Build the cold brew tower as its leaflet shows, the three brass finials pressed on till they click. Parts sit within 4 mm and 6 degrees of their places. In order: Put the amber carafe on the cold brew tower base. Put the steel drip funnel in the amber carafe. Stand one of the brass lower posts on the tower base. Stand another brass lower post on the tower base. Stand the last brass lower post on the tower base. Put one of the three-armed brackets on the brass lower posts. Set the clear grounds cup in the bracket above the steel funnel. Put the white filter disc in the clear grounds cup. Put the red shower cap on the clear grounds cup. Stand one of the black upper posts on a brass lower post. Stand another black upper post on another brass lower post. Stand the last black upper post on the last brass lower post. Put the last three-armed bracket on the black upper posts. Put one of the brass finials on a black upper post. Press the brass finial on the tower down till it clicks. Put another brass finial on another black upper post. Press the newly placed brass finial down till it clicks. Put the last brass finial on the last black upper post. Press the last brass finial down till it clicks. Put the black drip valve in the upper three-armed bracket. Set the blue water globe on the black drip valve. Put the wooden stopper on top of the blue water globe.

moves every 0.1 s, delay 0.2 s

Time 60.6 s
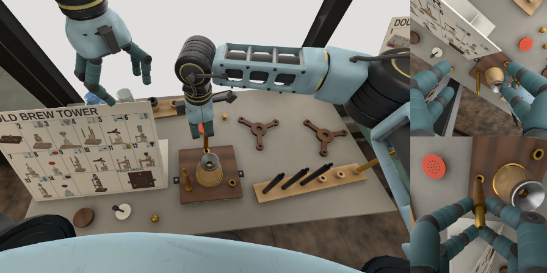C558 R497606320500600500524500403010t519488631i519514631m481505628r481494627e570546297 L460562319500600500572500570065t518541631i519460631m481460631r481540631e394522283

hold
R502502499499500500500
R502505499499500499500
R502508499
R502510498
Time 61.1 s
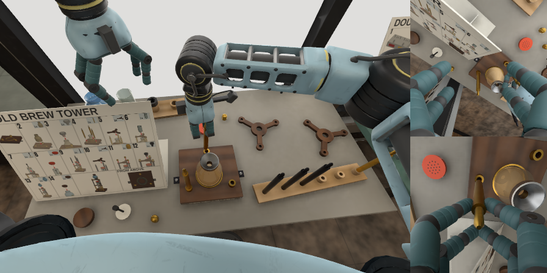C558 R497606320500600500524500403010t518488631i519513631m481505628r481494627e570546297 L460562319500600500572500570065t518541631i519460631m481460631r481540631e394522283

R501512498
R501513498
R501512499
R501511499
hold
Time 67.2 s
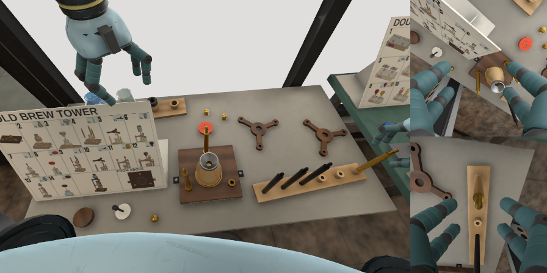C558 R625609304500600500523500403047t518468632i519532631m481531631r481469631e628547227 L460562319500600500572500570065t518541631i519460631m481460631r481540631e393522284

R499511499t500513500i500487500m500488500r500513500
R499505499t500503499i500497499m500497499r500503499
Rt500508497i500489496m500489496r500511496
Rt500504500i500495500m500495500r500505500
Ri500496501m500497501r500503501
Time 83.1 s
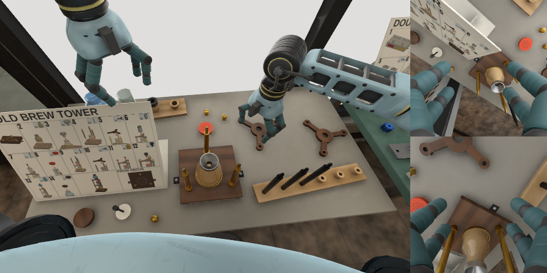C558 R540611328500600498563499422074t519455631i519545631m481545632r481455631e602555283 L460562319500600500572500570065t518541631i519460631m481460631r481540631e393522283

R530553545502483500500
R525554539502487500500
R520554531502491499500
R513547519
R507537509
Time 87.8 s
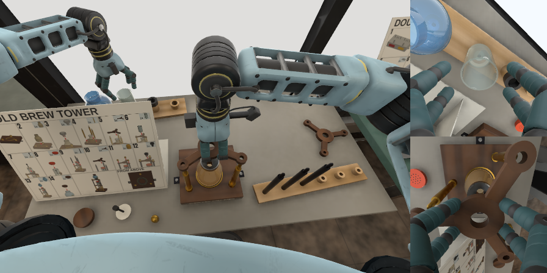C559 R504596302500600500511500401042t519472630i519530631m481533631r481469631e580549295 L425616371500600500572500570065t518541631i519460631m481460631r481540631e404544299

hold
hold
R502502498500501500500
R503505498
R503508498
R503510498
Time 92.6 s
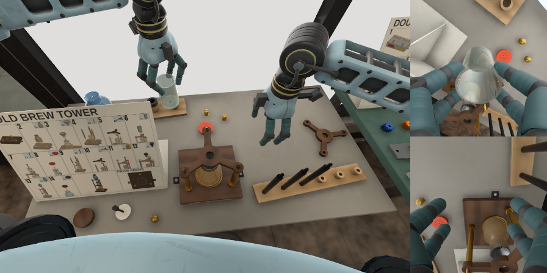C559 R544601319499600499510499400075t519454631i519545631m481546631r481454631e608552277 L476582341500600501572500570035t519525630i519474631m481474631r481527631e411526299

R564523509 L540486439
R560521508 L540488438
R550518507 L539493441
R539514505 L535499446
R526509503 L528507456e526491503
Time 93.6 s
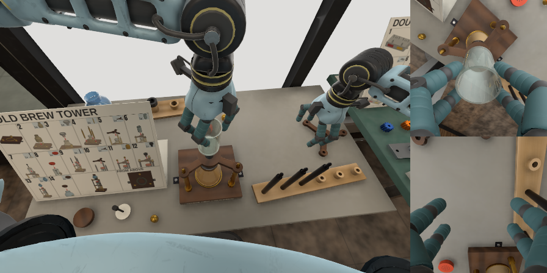C558 R581614326500600500509500400075t519454631i519545631m481546631r481454631e620554260 L503579302499600500572500570035t519525630i519474631m481474631r481527631e427516302

hold
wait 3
R498499499 L498499499
R497499499 L497499499
hold
hold
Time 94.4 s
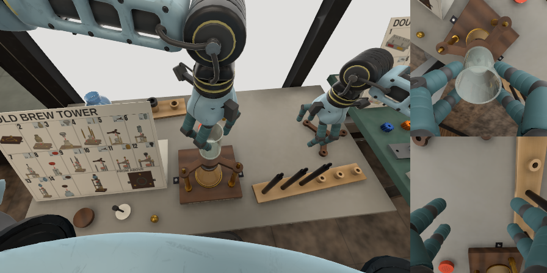C558 R581614326500600500509500400075t519454631i519545631m481546631r481454631e620554260 L503580301500600500572500570035t519525630i519474631m481474631r481527631e427517302

L498500500
hold
hold
L500502499
L500505499
L500508499
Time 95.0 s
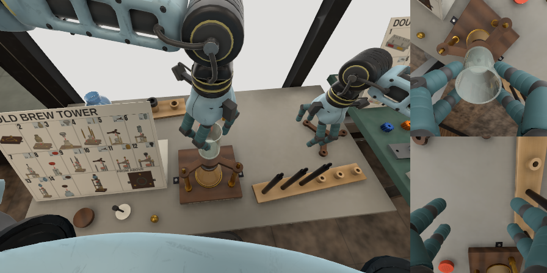C558 R581614326500600500509500400075t519454631i519545631m481546631r481454631e620554260 L503580302500600500572500570035t519525630i519474631m481474631r481527631e427517302

L500510499499500500500
L499513499
L499515499
L499515499
L499513499
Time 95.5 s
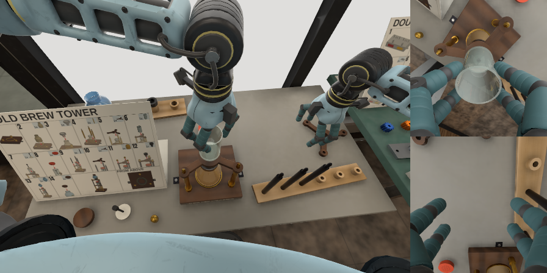C558 R581614326500600500509500400075t519454631i519545631m481546631r481454631e620554260 L503584302500600499572501570035t519525630i519474631m481474631r481527631e427518303

L499509499
hold
L499501499
hold
hold
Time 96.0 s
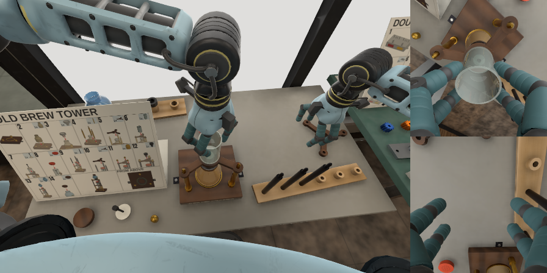C558 R581614326500600500509500400075t519454631i519545631m481546631r481454631e620554260 L503588302500600499572501570035t519525630i519474631m481474631r481527631e428520304

Lt500496499i501508498m501509498r501491498
L499500499t500501500i500501500m500501500r500501500
L499499499t500502500i500498500m500498500r500502500
L499498499t500504500i500496500m500496500r500504500
L500492499t500508500i500492500m500492500r500507500
L499485499t500509500i500492500m500491500r500508500
L498474499t500506500i500495500m500495500r500504500
L493467500t500502500
L480467501
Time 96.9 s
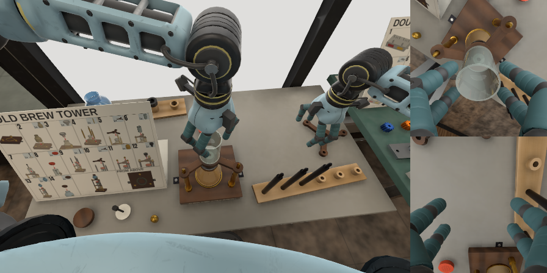C558 R581614326500600500509500400075t519454631i519545631m481546631r481454631e620554260 L503586302500600499572501570050t519533631i519467631m481467631r481534631e428520303

L466473503
L456480503
L454484504500500500500
L460488503
L469491502e473502486
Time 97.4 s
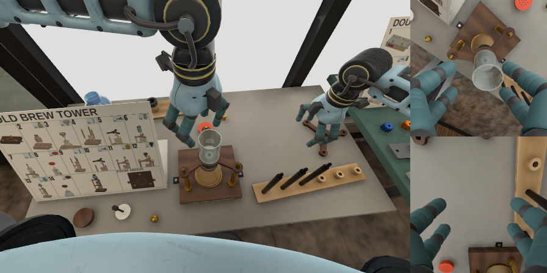C558 R581614326500600500509500400075t519454631i519545631m481546631r481454631e620554260 L495575303500600499572500570054t519535631i519465631m481465631r481535631e418517299

L481494501
L490497500
hold
hold
hold
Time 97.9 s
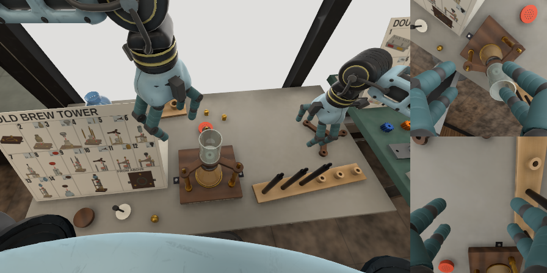C558 R581614326500600500509500400075t519454631i519545631m481546631r481454631e620554260 L484571304501600499572500570054t519535631i519465631m481465631r481535631e408518294

hold
B499493500
B497481500
B494469500
B492459500
R504500498 B491450500
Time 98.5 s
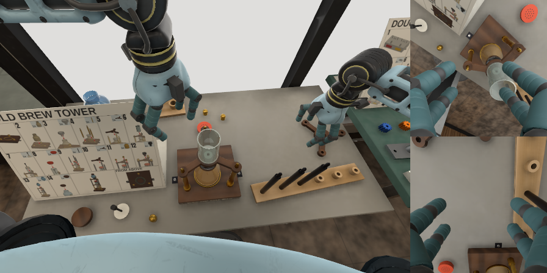C559 R581614325501600500509500400075t519454631i519545631m481546631r481454631e622554259 L484572304501600499572500570054t519535631i519465631m481465631r481535631e410518293

B490444500
B489442500
B490444501
B491448501
B492455500
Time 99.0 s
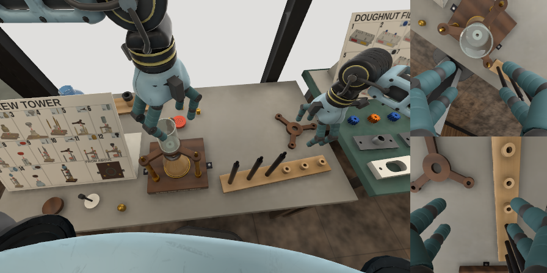C558 R581614326500600500509500400075t519454631i519545631m481546631r481454631e620554260 L483571304500600499572501570054t519535631i519465631m481465631r481535631e407518294

B493465500
B495476500
B498489500
hold
hold
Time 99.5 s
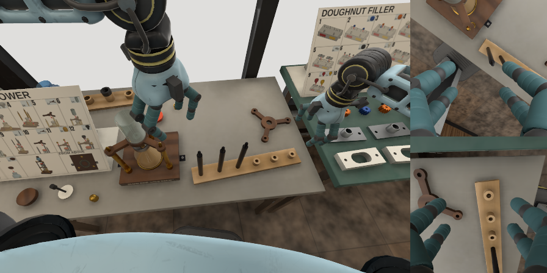C558 R580615326500600500509500400075t519454631i519545631m481546631r481454631e618554261 L483571304500600499572501570054t519535631i519465631m481465631r481535631e405518294

hold
hold
hold
hold
hold
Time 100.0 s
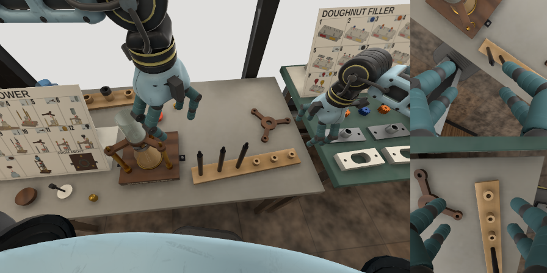C559 R581614326500600500509500400075t519454631i519545631m481546631r481454631e621554260 L484571304500600499572501570054t519535631i519465631m481465631r481535631e408518294

hold
L491500499
L483501498
L469503498
L456504498
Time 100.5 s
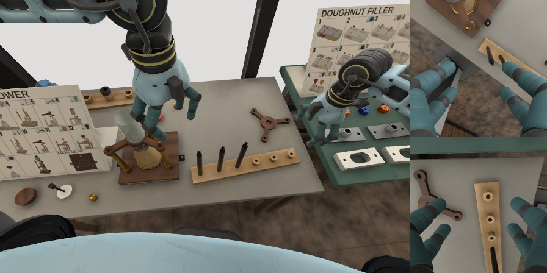C558 R581614326500600500509500400075t519454631i519545631m481546631r481454631e620554260 L483571304500600499572501570054t519535631i519465631m481465631r481535631e407518294

L443505498500497500500
L434506498500494500500
L429507497500491501500
L427509496500488501500
L428513495499485501500
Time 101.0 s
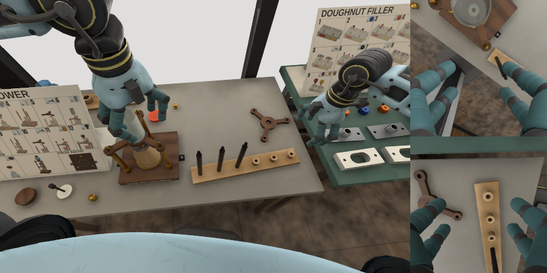C558 R581614326500600500509500400075t519454631i519545631m481546631r481454631e620554260 L466573304501600500570499572054t519535631i519465631m481465631r481535631e391526283

L429517493499482502500
L430523492499480502500
L432528490500480502500
L435533487500479502500e492541436
L438538485500478502500
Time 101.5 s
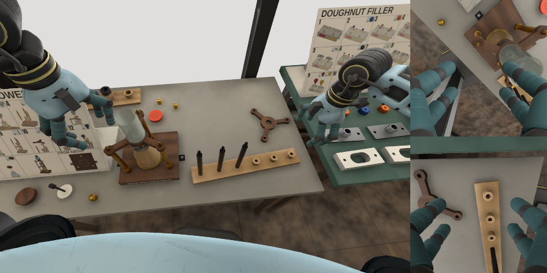C558 R581614326500600500509500400075t519454631i519545631m481546631r481454631e620554260 L437579303502600499554500584054t519535631i519465631m481465631r481535631e376542259

L443542483500478501500
L446546482500478501500
L448548482500479502500e511513444
L449551481500480502500e513506449
L451552482500481502500e513503456
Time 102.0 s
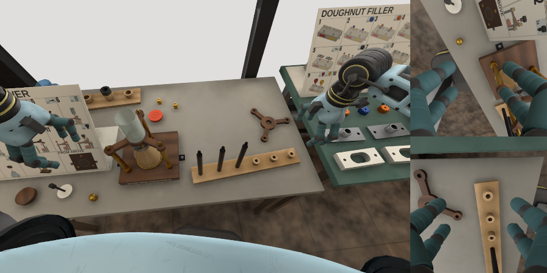C558 R581614326500600500509500400075t519454631i519545631m481546631r481454631e620554260 L413594298502600500527500596054t519535631i519465631m481465631r481535631e375557233

L454554482500482502500e513503465
L460554485500485502500e510503475
L468552487500488502500e507502485
L480545491500491502500e503500492
L489535494e501500498
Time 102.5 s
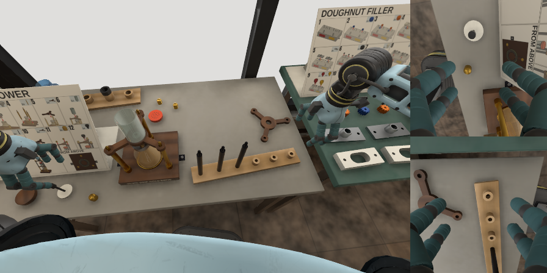C558 R581614326500600500509500400075t519454631i519545631m481546631r481454631e620554261 L394615292501600500501500600054t519535631i519465631m481465631r481535631e380560217

L496522497501497501500
hold
hold
hold
hold
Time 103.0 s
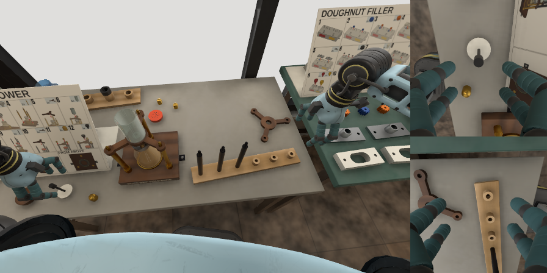C558 R581614326500600500509500400075t519454631i519545631m481546631r481454631e620554261 L389628290500600500493500600054t519535631i519465631m481465631r481535631e381560215

hold
hold
hold
L501499499
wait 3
L501508499t500488500i500512500m500512500r500488500
L501515499
L501518499t500488500i500512500m500512500r500488500
L500515499t500489500i500512500m500512500r500488500
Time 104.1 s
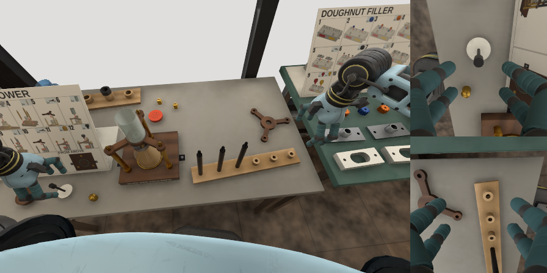C558 R581614326500600500509500400075t519454631i519545631m481546631r481454631e620554261 L389629290500600500493500600050t519533631i519467631m481466631r481534631e381560215

L500509499t500489500i500512500m500512500r500488500
Lt500494500i500506500m500506500r500494500
Lt500497499i500506498m500507498r500493498
Lt500497500i500504500m500505500r500495500
Lt500498500i500505499m500505499r500495499
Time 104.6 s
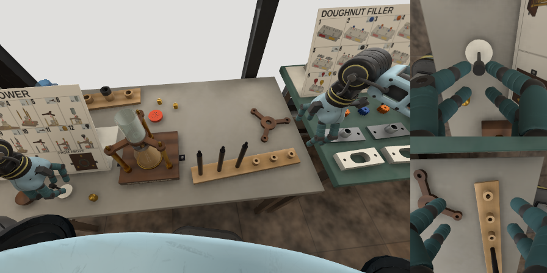C558 R581614326500600500509500400075t519454631i519545631m481546631r481454631e620554261 L389635289500600500493500600014t519515631i519484631m481484631r481516631e380559216

Lt500494498i500509497m500508497r500492497
Lt500492496i500514494m500512494r500488494
L500499499m500510495r500490495
L500498499t500491497i500514494m500508497r500492497
hold
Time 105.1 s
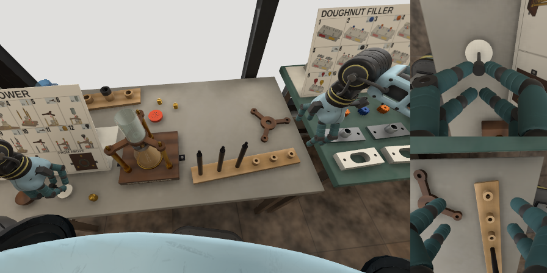C558 R581614326500600500509500400075t519454631i519545631m481546631r481454631e620554261 L389635290500600500493500600009t519513630i519487631m481493628r481507628e380559216

L501493499e502504498
L501486499
L505474501
L512462505
L521452509e496499508
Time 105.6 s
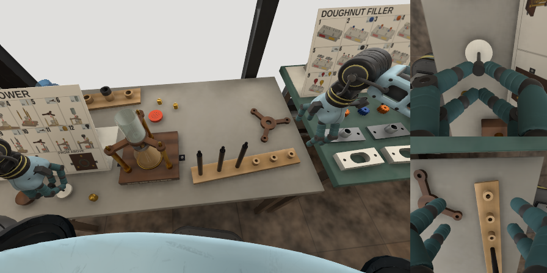C558 R581614326500600500509500400075t519454631i519545631m481546631r481454631e620554261 L389633289500600500493500600009t519512630i519487630m481494628r481506628e380560215

L529444512e493499516
L536440515e490500526
L540439516e488496537
L542439517e487492546
L543440518e487486553
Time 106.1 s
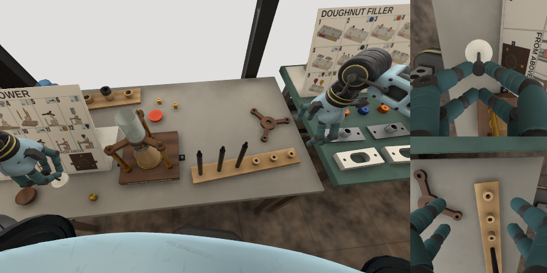C558 R581614326500600500509500400075t519454631i519545631m481546631r481454631e620554261 L397614293500600501493499600009t519512630i519487630m481494628r481506628e379560219

L545441518
L546442519
L548443519
L550444520
L553446520
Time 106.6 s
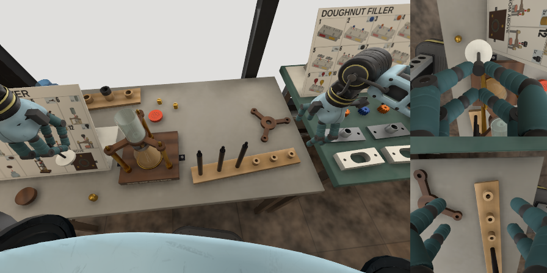C558 R581614326500600500509500400075t519454631i519545631m481546631r481454631e620554261 L414590301499600501493499600009t519512630i519487630m481494628r481506628e374554239

L555449521
L558454521e525455562
L561459522e532453558
L560469521
L555481519
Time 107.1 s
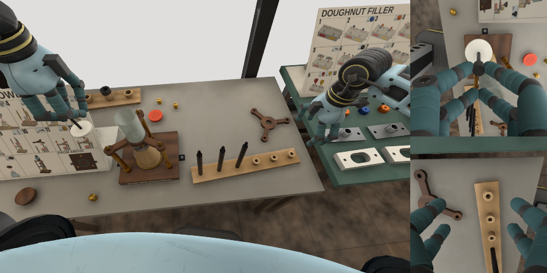C558 R581614326500600500509500400075t519454631i519545631m481546631r481454631e620554260 L435569310499600500493500600009t519512630i519487630m481494628r481506628e378538265

L543497515
L528512509
L514517504
L505513500
hold
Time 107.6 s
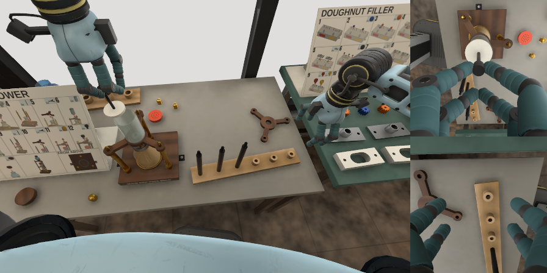C558 R581614326500600500509500400075t519454631i519545631m481546631r481454631e620554260 L454563317499600500493500600009t519512630i519487630m481494628r481506628e389526281

L500502499
hold
hold
L500502499500500499500
L500505499
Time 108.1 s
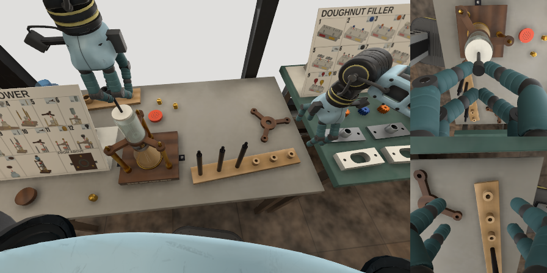C558 R581614326500600500509500400075t519454631i519545631m481546631r481454631e620554260 L456566317500600500493500600009t519512630i519487630m481494628r481506628e390527282

L500508499
L500511499
L500516499
L500522499
L500525499
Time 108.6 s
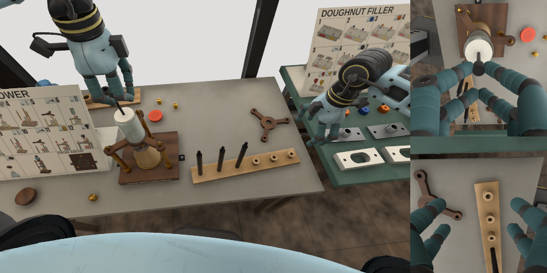C558 R581614326500600500509500400075t519454631i519545631m481546631r481454631e620554260 L456569318501600500493500600009t519512630i519487630m481494628r481506628e389528282

L499527499
L499526498
L499524498
L500522498
L500518499
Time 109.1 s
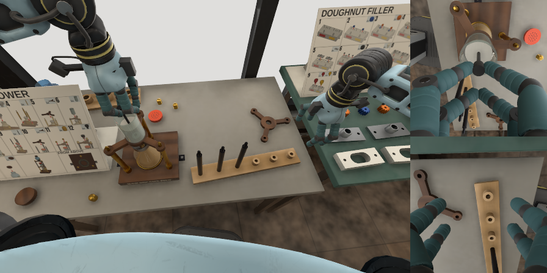C558 R581614326500600500509500400075t519454631i519545631m481546631r481454631e620554260 L456580318501600500493500600009t519512630i519487630m481494628r481506628e388532282

L500512499
hold
hold
hold
hold
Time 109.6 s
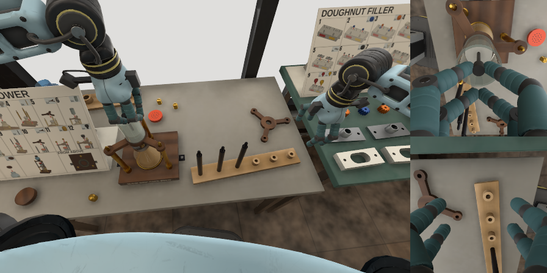C558 R581614326500600500509500400075t519454631i519545631m481546631r481454631e620554260 L456585317501600500493500600009t519512630i519487630m481494628r481506628e388534282

L500500499t500496498i500507497m500503498r500497498
L500501499t500501500i500500501m500501500r500501500
L500500499t500502500i500498500m500498500r500502500
L500498499t500503500i500496500m500496500r500503500
L500492499
L499488499r500502500
L499489499i500499500m500496501r500504501
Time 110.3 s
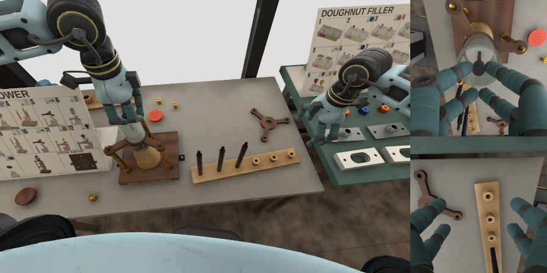C558 R581614326500600500509500400075t519454631i519545631m481546631r481454631e620554260 L456586317501600500493500600013t519515630i519485631m481492629r481508629e388534282

Lt500501500m500495502r500506502e500495499
Lm500494502r500506502
Lr500505502
L500499499t500501501i500499500m500497501
Lm500498501
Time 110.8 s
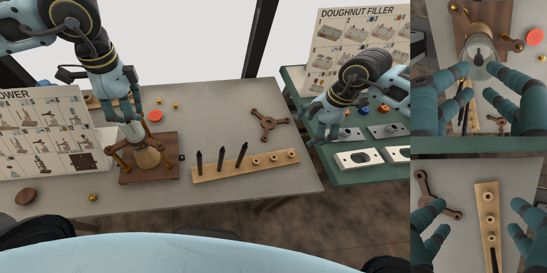C558 R581614326500600500509500400075t519454631i519545631m481546631r481454631e620554260 L456583317501600500493500600017t519517630i519483631m481486630r481514630e388533282

L500495499t499513500i500487500m500486500r500513500
L500486500t499524500i500476500m500475500r500525500
L500480509t500523500i500477500m500476500r500524500
L499479523i500484500
L498485541
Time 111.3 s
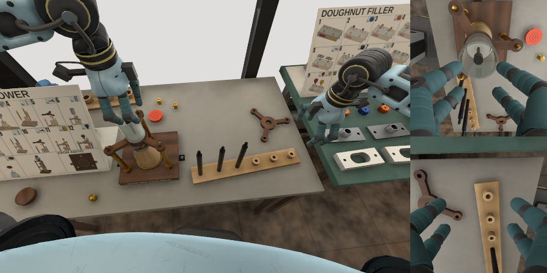C558 R581614326500600500509500400075t519454631i519545631m481546631r481454631e620554260 L456580318501600500493500600049t518534631i519469631m481469631r481531632e388532282

L498496556
L497510564
L495524566e526502526
L494537560e525508525
L492548553
